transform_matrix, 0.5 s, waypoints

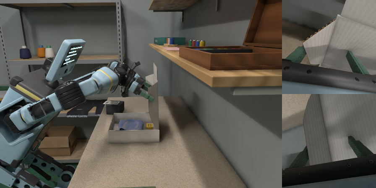R 722 -122 263, 85 -14 -51, 16 99 0, 100. L 722 106 266, 86 13 -50, 15 -99 0, 100. Base. Camera 650 -1147 561, 1 96 -27, 100 -2 -1
right matrix: -0.498 0.161 0.852 0.722 0.085 0.987 -0.137 -0.122 -0.863 0.005 -0.505 0.263; gripper: 0.100
left matrix: 0.496 0.145 0.856 0.722 0.069 -0.989 0.128 0.106 0.865 -0.005 -0.501 0.266; gripper: 0.100
base: 0.000 0.000 0.000

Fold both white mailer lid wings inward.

right matrix: -0.498 0.162 0.852 0.738 0.086 0.987 -0.137 -0.123 -0.863 0.004 -0.505 0.263
left matrix: 0.496 0.145 0.856 0.739 0.069 -0.989 0.128 0.106 0.865 -0.005 -0.501 0.266
base: -0.014 0.000 0.000
